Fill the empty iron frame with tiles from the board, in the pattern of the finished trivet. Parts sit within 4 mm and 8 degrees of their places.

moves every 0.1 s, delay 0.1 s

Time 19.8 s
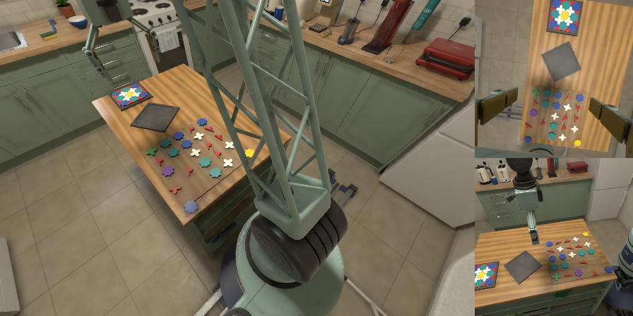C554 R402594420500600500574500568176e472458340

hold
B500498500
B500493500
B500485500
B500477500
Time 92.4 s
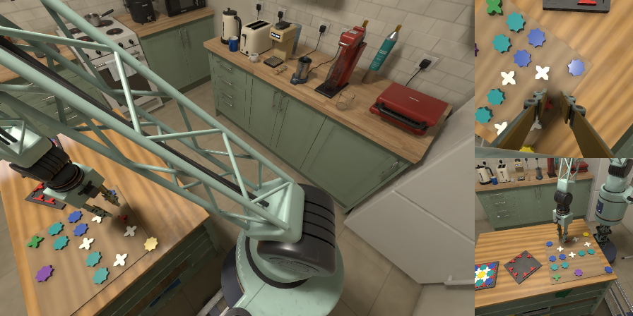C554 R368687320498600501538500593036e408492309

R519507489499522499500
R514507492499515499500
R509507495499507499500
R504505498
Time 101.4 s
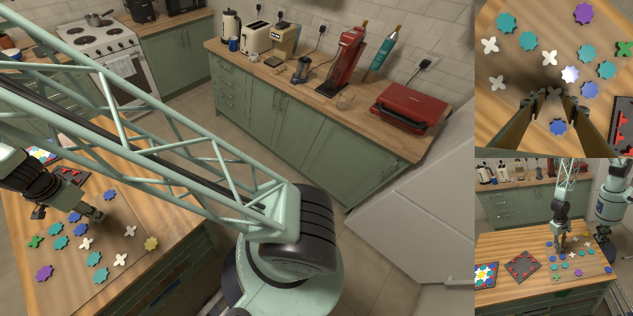C554 R350690315500600500404500529048e400500304

R500505500
R500509500
R500511500
R500508500
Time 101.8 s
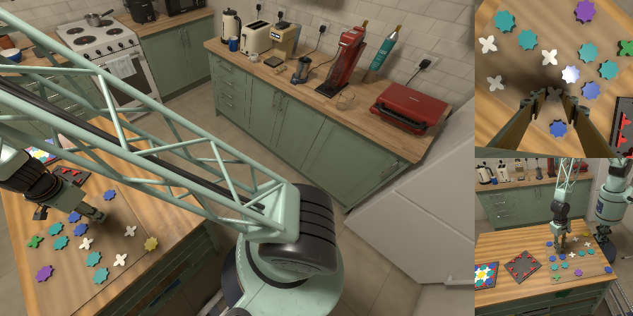C554 R350693315500600500404500529048e400501304

R500504500
hold
hold
R500499500500500500480
R500500500
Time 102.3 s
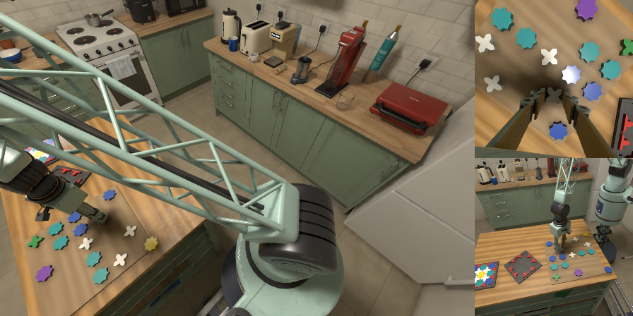C554 R350695315500600500404500529048e398503305

hold
hold
hold
hold
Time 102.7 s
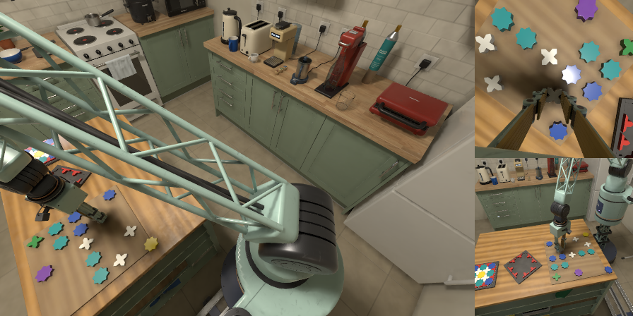C554 R350694315500600500404500529039e398503305

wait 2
R500493500
R499487501
R492483506500503500500
R481486513500507500500
R469489521499510499500
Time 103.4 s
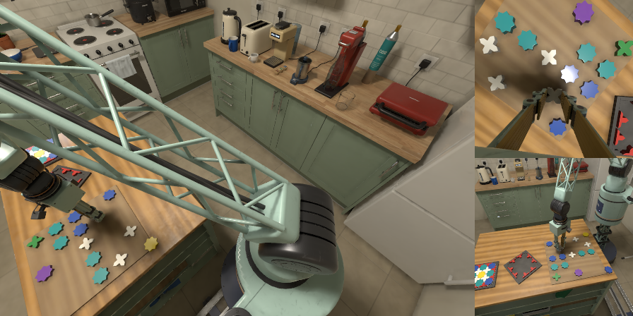C554 R348690316499600500405499530039e400500305

R460492527500512500500
R454494531500514501500
R451496533501514501500
R451498533501514502500
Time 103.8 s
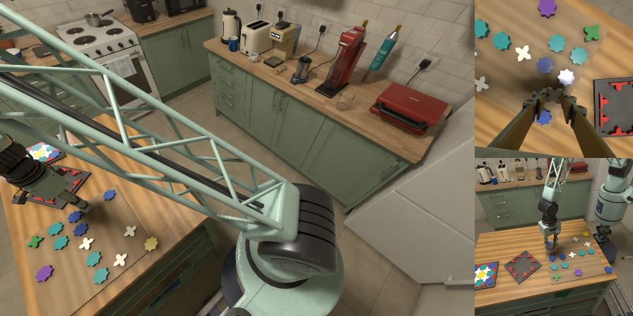C554 R333686327502600499411502546039e398505310

R451499533501514502500
R452499533502514503500
R452500533502514503500
R451502532502514503500
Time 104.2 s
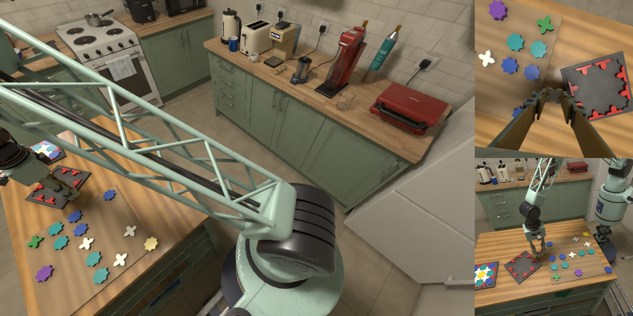C554 R313685341502600499423503563039e392518317

R451502533501513503500
R454504531501513502500
R458505529501513503500
R463506524502512503500
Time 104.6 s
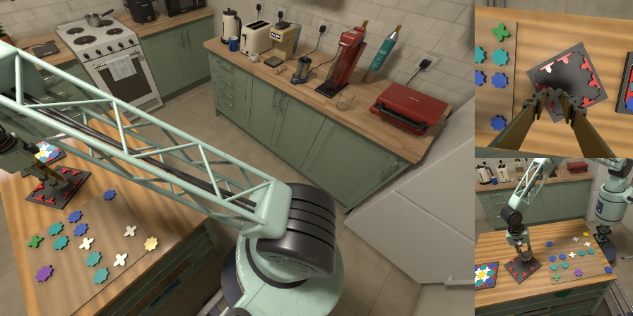C554 R294685354503600498436503577039e385536324

R470506519502509503500
R478506514502505503500
R485508510501502502500
R492508505
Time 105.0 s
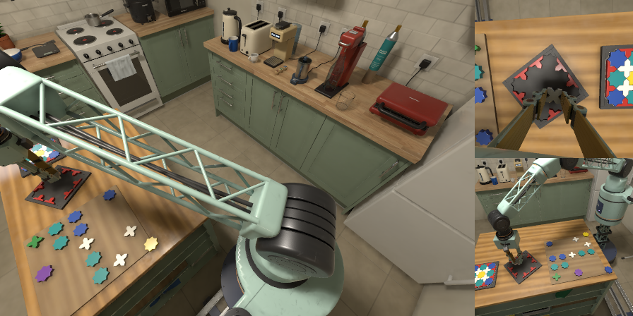C554 R281687362501600499447501585039e381551328

R497508502
R500505500
R500504500
hold
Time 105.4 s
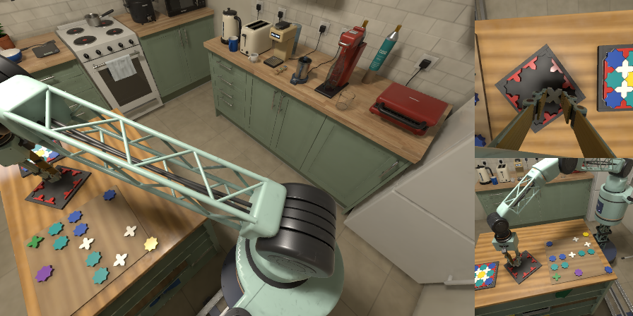C554 R279690364500600500448500585039e380555328

hold
hold
R500500499
R500502499501500500500
R500506499
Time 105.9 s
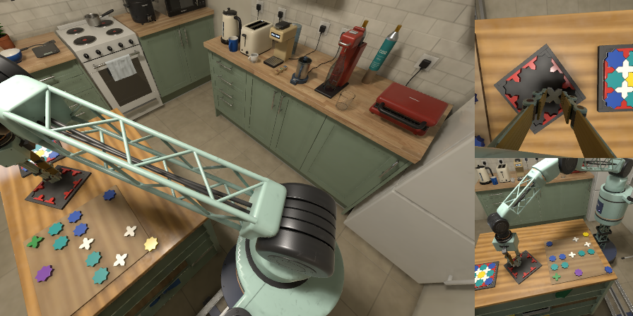C554 R279691364500600500448500585039e380555328

R500509500
R500509500
R500506500
hold
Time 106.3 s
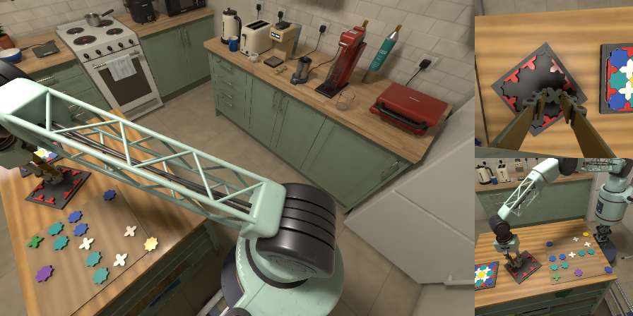C554 R279694364500600500448500585039e379557328

hold
hold
R499500500500500500510
R499500500500500500506
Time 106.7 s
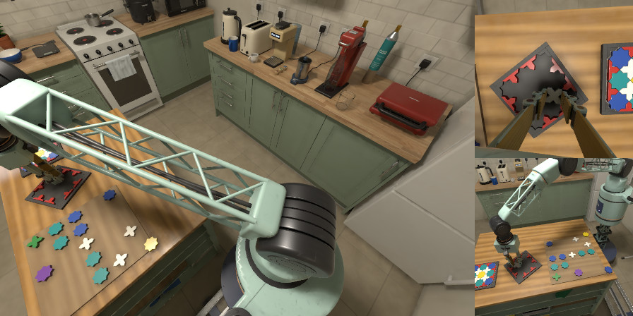C554 R279695364500600501448500585039e379557328

R500500500
hold
R500497500
R500491500
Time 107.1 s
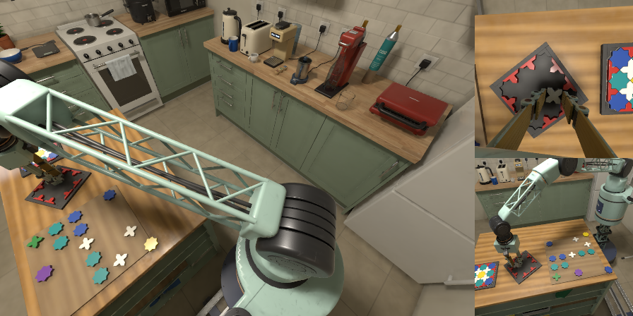C554 R279694364500600501448500585045e379557328

R503487497500501500500
R509485490500504500500
R519488480500506500500
R528488470500508500503
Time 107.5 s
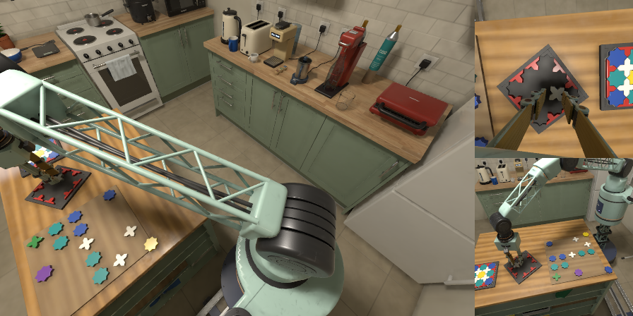C554 R282690361500600501451499587045e380552327

R535490463500509499500
R538493460499510499500
R539495459499510498500
R539495459499510498500
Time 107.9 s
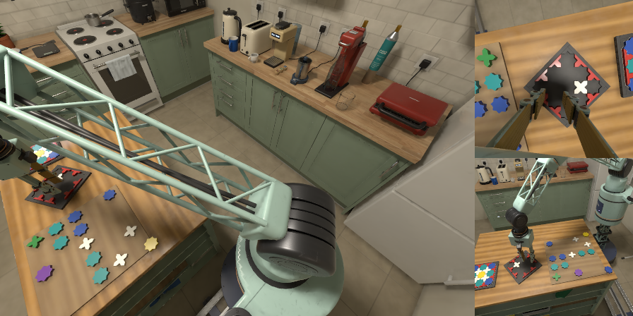C554 R296686346498600501463498593048e386531319

R539497458499510498500
R540499459499510498500
R540499458498510498500
R539500458498509497500
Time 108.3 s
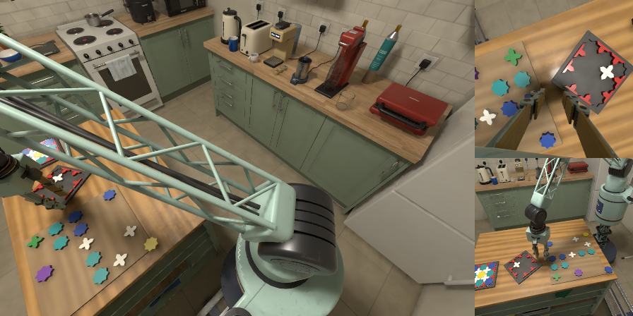C554 R312685328498600502477498597048e391515310

R539501458499509497500
R539502459499510498500
R539503459499510498500
R538503460498510498500
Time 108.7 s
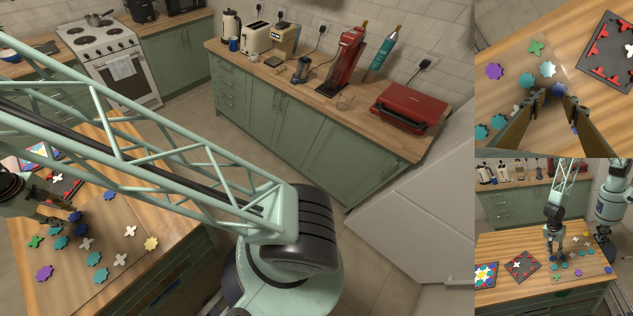C554 R331685309498600501493498600048e397502297

R535505461498510498500
R532505466499510498500
R527506472499509498500
R521507478499507498500
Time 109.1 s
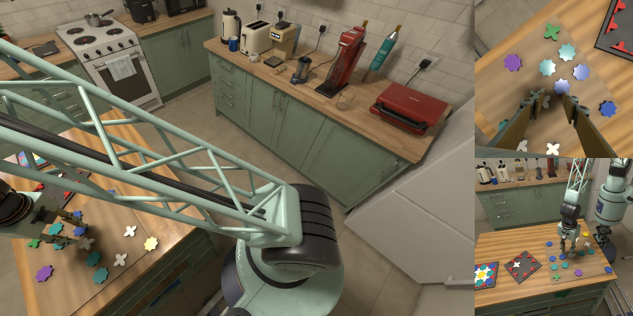C554 R343687296498600501505499600048e399498290

R515508484498505498500
R509508490
R504506495
hold
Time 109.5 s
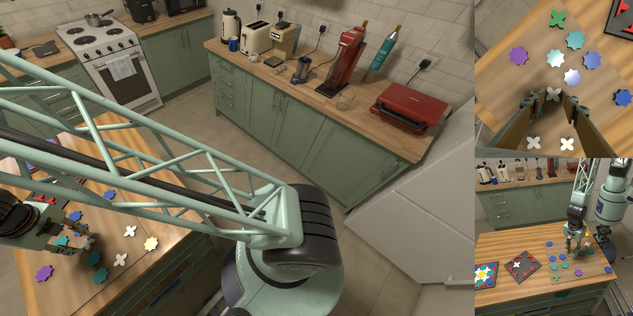C554 R349690290499600500511500599048e399498286

hold
hold
R500505500
R500509500
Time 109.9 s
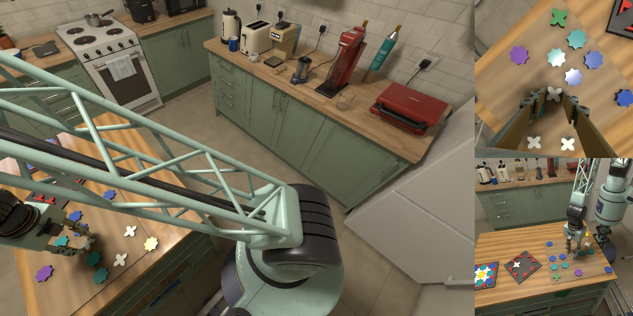C554 R349690289500600500511500599048e398499286

R500511500
R500508500
R500504500
hold
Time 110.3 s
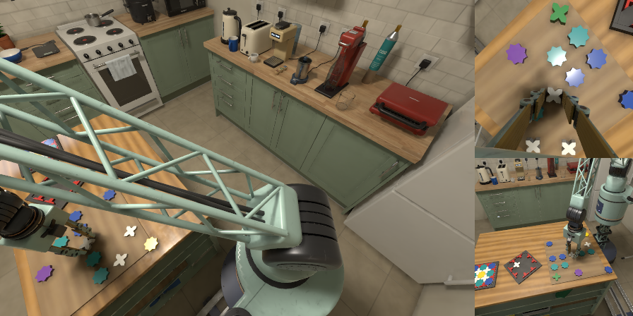C554 R349694289500600500511500599048e396501286

R500500500
R500500500500500500479
hold
hold
hold
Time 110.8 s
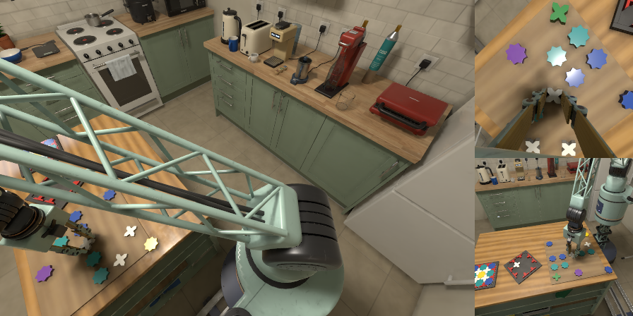C554 R349694289500600500511500599039e396502286

hold
hold
R500493500
R499487501
R492483506500498500500
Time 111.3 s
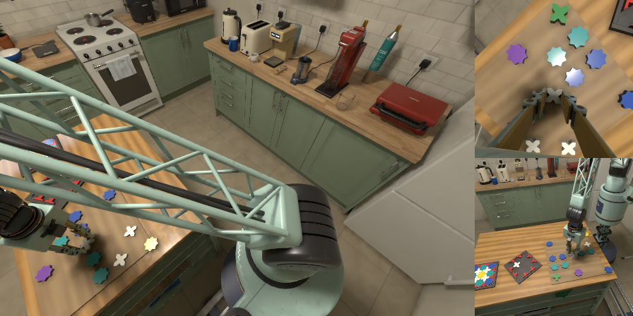C554 R349693289500600500511500599039e397501286

R483487514500495500500
R472490523500492499500
R464492530500490500500
R458494534500489500500
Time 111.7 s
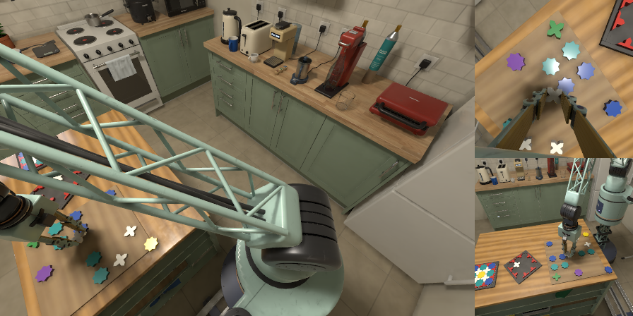C554 R340687296501600499503501600039e398499289

R457496536501489501500
R456497537501489502500
R456499536501489503500
R455499536501489503500
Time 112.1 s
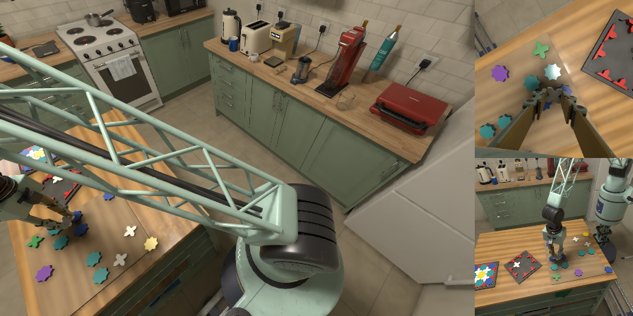C554 R322685311502600499486501599039e394507298

R456500536501489502500
R456500537501489502500
R456501536501489502500
R456502536501489503500
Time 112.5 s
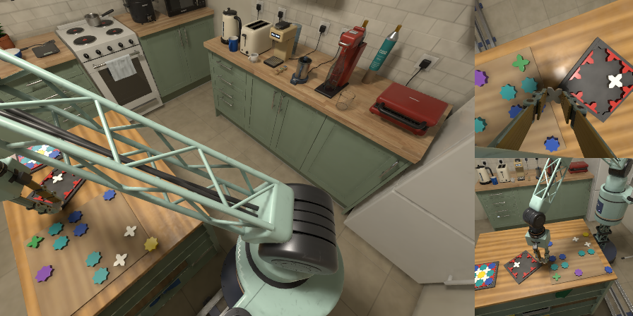C554 R304685326502600498470502595039e388519307

R457503535502489503500
R458504534502489503500
R462504531501490503500
R468505526501491503500
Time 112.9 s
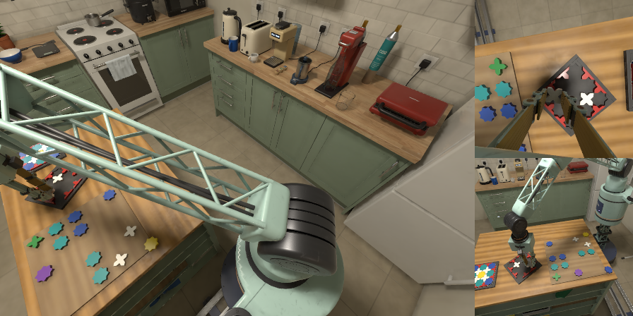C554 R287685341502600499455502589039e382536315

R473506521501493503500
R480507515
R487508510501499502500
R494508505
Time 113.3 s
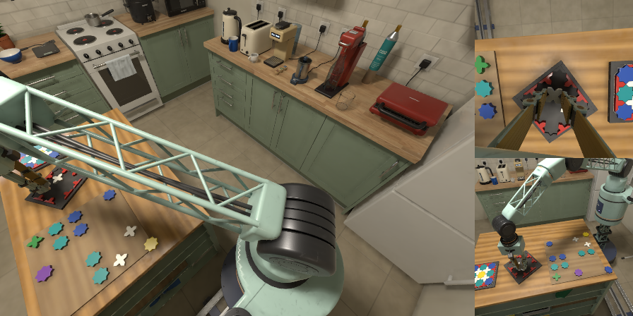C554 R277688349501600499448501586039e378550319

R497507501
R500505500
R500503499
hold
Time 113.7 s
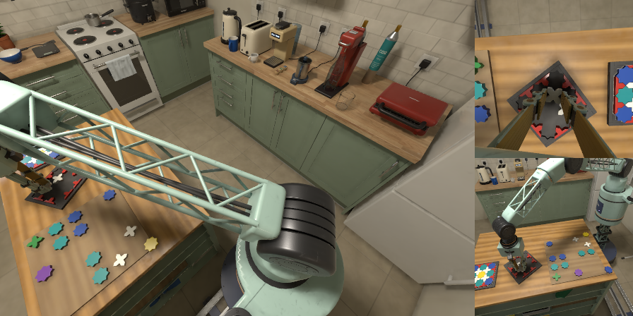C554 R276691350500600500448500585039e378553320

hold
hold
R500501500501500499500
R500502500
R500506500
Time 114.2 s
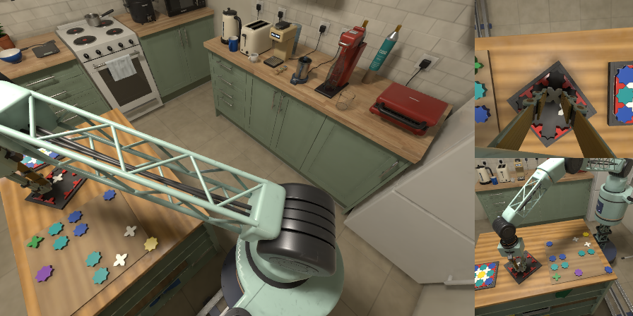C554 R276691350500600500448500585039e377553320

R500509500
R500510500
R500507500
R500503500
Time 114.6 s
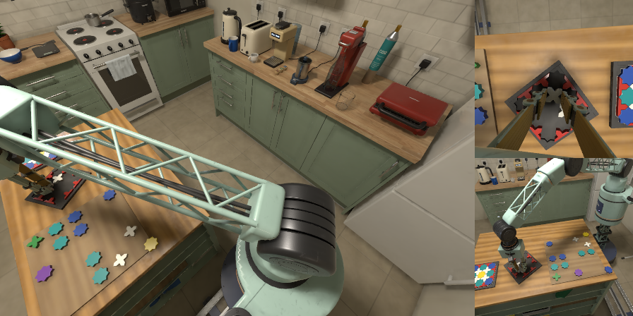C554 R276694350501600501448500585039e377557320

hold
hold
R500500500500500500510
R500500500500500500506
hold
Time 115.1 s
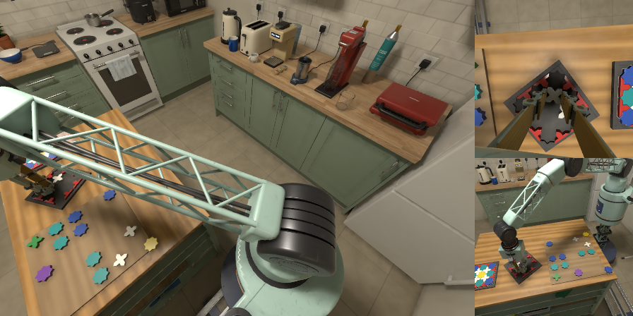C554 R276694350501600501448500585039e376556320

hold
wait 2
R500497500
R500492500
R505487498500501500503
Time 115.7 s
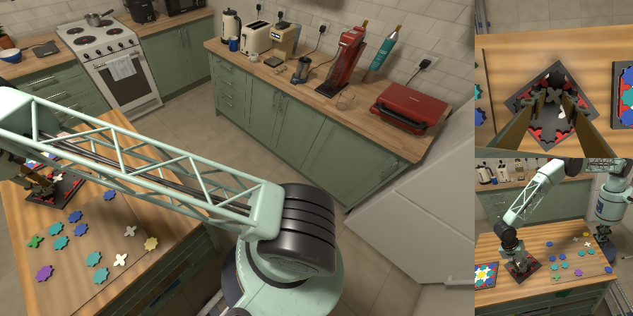C554 R276694350501600501448500585045e377556320

R513486495500502500500
R524487490500504500500
R536489485500505500500
R545491481500506499500
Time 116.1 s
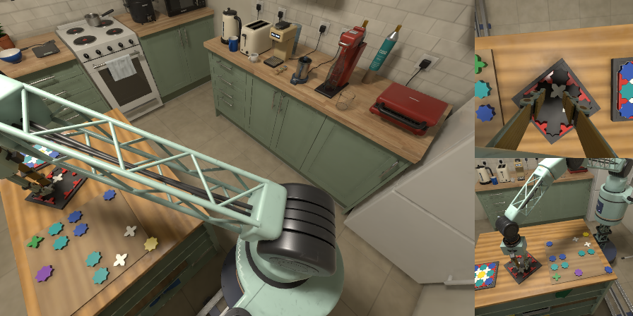C554 R283689347500600501452499588048e381540317

R550493479500507499500
R551494478499507498500
R551495477499506498500
R551497478499506498500
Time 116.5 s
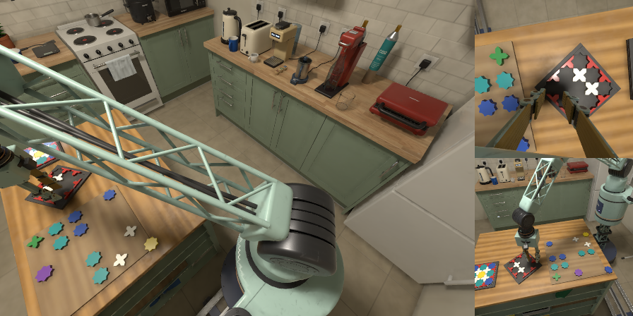C554 R301686339498600501459498591048e388524314

R551498478499506497500
R551498478499507497500
R551499478499507497500
R552500478499506498500
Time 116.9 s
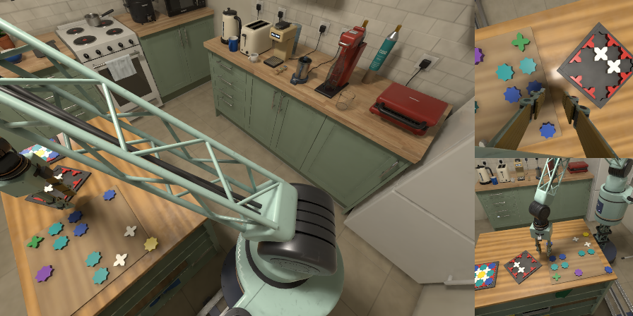C554 R322685330498600501468498595048e396509310

R551500478499506498500
R551501478499507497500
R551501478499507497500
R551502478499506497500
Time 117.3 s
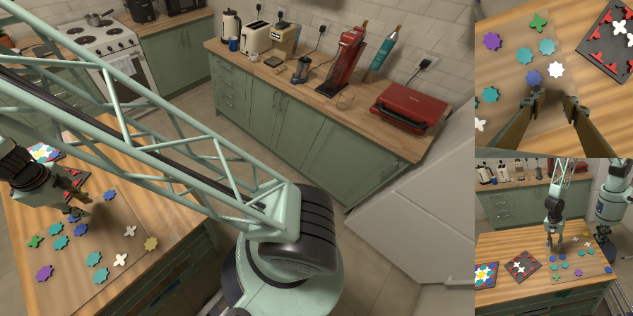C554 R343685320498600501477498597048e402498306

R551502478499506498500
R550503478499507498500
R549504479499507498500
R546505480499506498500
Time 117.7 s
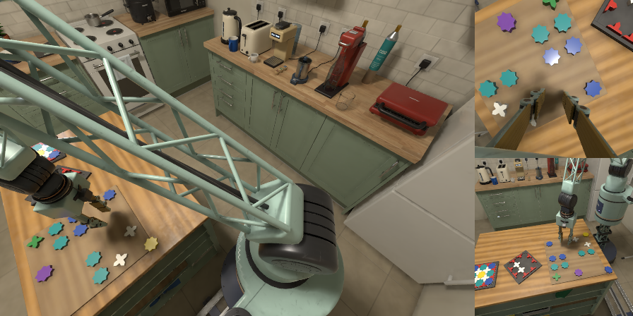C554 R365686311498600501487498599048e407491301

R541505482499506498500
R534506485499506497500
R527507489499505497500
R519508492499503498500
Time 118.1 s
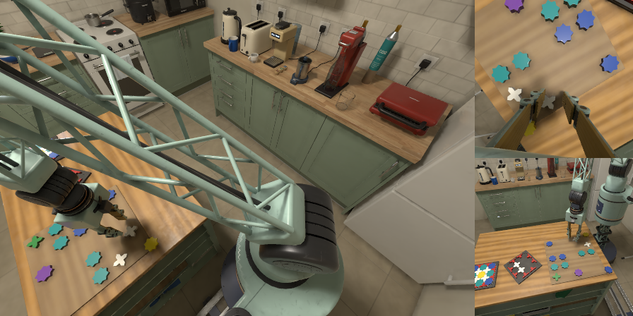C554 R382688303498600501496499600048e409488298

R513507495
R506505497
hold
R500501500
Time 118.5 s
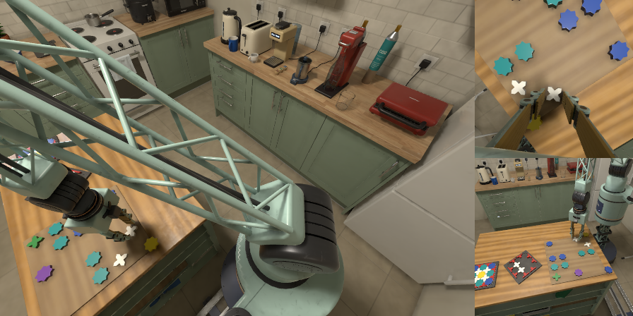C554 R388690301499600500499500600048e408489297

hold
hold
R500504500
R500508500
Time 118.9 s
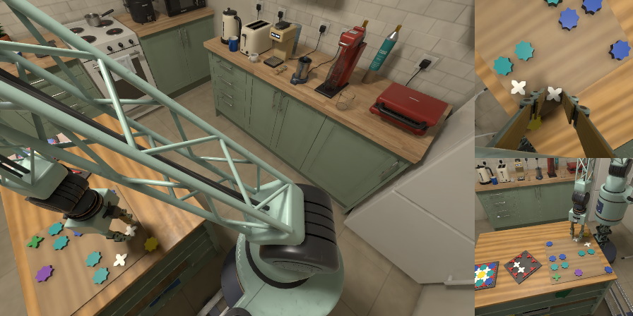C554 R388691301500600500498500600048e408489297

R500510501
R500508500
R500505500
hold
